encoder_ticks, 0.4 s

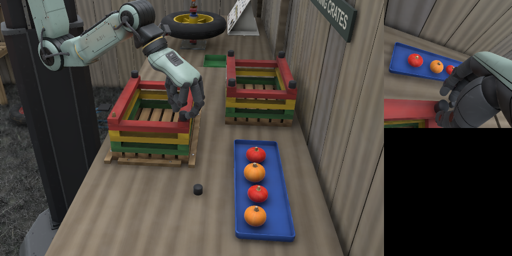R joints -35 0 122 -2 -85 3, 461 279 1020, 0 1 -100, 85 52 0, 28, tips 19 32 149, 31 78 150, 8 79 149, -13 51 69. Torso joints 792. Base. Camera 1262 -60 1483, -78 35 -52, 41 91 0
1655,2049,3436,2029,1081,2079,28,19,32,149,31,78,150,8,79,149,-13,51,69,792,0,0,2048

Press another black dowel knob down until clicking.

1659,2096,3406,2031,1064,2076,36,19,29,149,31,83,150,8,84,150,-13,49,79,792,0,0,2048
